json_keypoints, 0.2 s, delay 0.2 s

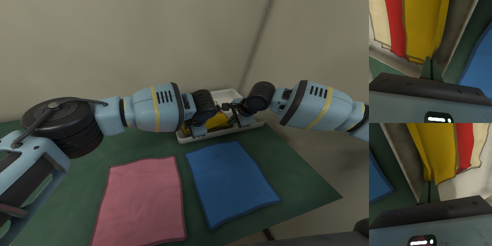R 615 -263 35, 38 8 -92, 91 15 39, 2. L 578 -71 34, 36 7 -93, -91 -17 -37, 3. Base. Head -5 45. Camera 215 -7 449, 70 -6 -71, -9 -100 0
{"right": {"points": [568.8, -271.7, 145.3, 604.4, -264.1, 30.4, 624.7, -260.9, 39.1]}, "left": {"points": [534.0, -79.2, 145.7, 566.9, -73.2, 29.9, 588.2, -69.3, 38.5]}, "base": [0.0, 0.0, 0.000], "head": [-0.089, 0.786]}

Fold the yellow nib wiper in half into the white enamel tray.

{"right": {"points": [569.0, -271.8, 145.4, 595.8, -265.8, 26.7, 633.6, -259.8, 42.8]}, "left": {"points": [534.2, -79.3, 146.0, 558.6, -74.7, 26.8, 596.5, -67.8, 41.9]}, "base": [-0.1, 0.2, 0.000]}
